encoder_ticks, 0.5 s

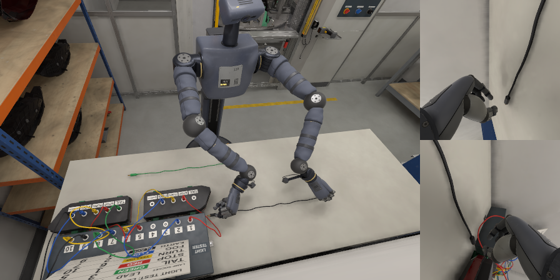R joints 80 7 -118 57 37 -87 57, 672 -206 53, -6 -80 -59, 99 -10 3, 6, tips 15 31 124, 15 62 126, 6 43 74, -10 40 66, -21 39 59. L joints 83 22 -123 60 30 -65 52, 722 337 53, 9 80 -59, -100 9 -3, 6, tips 15 -31 125, 15 -62 125, 7 -43 74, -10 -40 66, -21 -39 59. Torso joints 744. Base. Camera 894 -351 908, -57 20 -79, 26 96 6
2960,2125,706,2702,2471,1057,2701,6,15,31,124,15,62,126,6,43,74,-10,40,66,-21,39,59,2993,2302,651,2732,2391,1305,2641,6,15,-31,125,15,-62,125,7,-43,74,-10,-40,66,-21,-39,59,744,0,0,2048

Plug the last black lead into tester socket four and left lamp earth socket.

2898,2094,700,2621,2442,1100,2710,6,15,31,124,16,63,126,6,43,74,-10,40,66,-21,39,59,2927,2268,657,2648,2362,1341,2663,7,15,-31,124,15,-62,125,7,-43,74,-10,-40,66,-21,-39,59,744,0,0,2048
